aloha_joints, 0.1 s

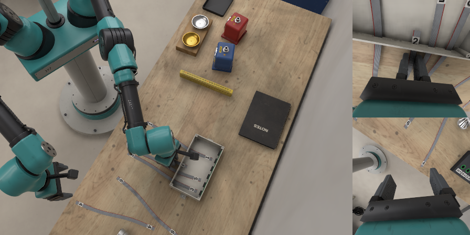R joints 2 41 68 -4 65 -70, 738 -336 172, 11 28 -95, 92 -38 -1, 80. L joints -20 80 31 -28 71 53, 859 1 16, 15 8 -99, 42 -91 -1, 16. Camera 1109 -176 1144, -30 24 -92, 63 78 0
[-0.349, 1.403, 0.535, -0.481, 1.239, 0.922, 0.17, 0.041, 0.711, 1.185, -0.062, 1.138, -1.214, 0.85]

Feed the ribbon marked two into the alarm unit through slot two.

[-0.359, 1.359, 0.628, -0.485, 1.209, 0.953, 0.34, 0.041, 0.712, 1.185, -0.062, 1.138, -1.214, 0.85]
